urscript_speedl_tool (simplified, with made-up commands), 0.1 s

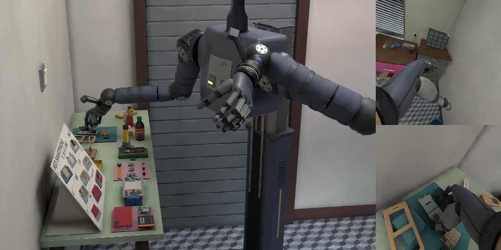R -447 856 2206, -23 97 -11, -48 -2 88, 24, tips 16 19 107, 17 73 108, 6 43 75, -10 40 66, -21 39 60. L 49 407 1168, -78 56 -27, -32 2 95, 96, tips 15 12 123, 21 -106 124, 4 -106 125, -13 -107 122, -28 -104 102. Base. Camera 872, 0 35 94, 100 0 0

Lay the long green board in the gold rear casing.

right: speedl(in_tool([0.001, -0.020, -0.013, -0.03, -0.16, 0.46]), a=5)
right: rq_move(176)
right: set_thumb([0.010, 0.038, -0.008])
right: set_index([0.000, 0.000, 0.000])
right: set_middle([0.000, 0.000, 0.000])
right: set_ring([0.000, 0.000, 0.000])
right: set_little([0.000, 0.000, 0.000])
left: speedl(in_tool([0.000, 0.000, 0.000, 0.00, 0.00, 0.00]), a=5)
left: rq_move(0)
left: set_thumb([0.000, 0.000, 0.000])
left: set_index([0.000, 0.000, 0.000])
left: set_middle([0.000, 0.000, 0.000])
left: set_ring([0.000, 0.000, 0.000])
left: set_little([0.000, 0.000, 0.000])
set_base([0.000, 0.000, 0.00])
